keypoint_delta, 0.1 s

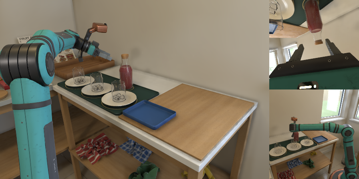R -159 282 1139, 84 50 20, -23 0 97, 75. Camera 500, -2 40 92, 100 4 0

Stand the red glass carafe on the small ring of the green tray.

R484482484500501500500501500
